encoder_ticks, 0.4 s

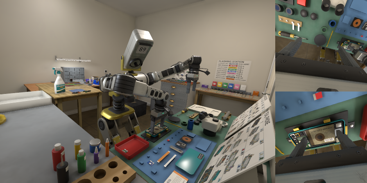R joints 101 26 -109 116 -83 73 -89, 340 -58 43, -6 1 -100, -8 -100 0, 87. L joints 124 49 -100 99 -66 102 -129, 419 228 257, 0 0 -100, 0 -100 0, 110. Torso joints 337. Base. Camera 707 -707 430, -63 75 -22, 76 65 6
3200,2341,808,3366,1101,2876,1038,87,3456,2604,906,3174,1300,3204,577,110,337,0,0,2048

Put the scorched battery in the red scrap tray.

3211,2338,799,3399,1058,2869,1081,87,3456,2604,906,3175,1300,3204,577,110,337,0,0,2048
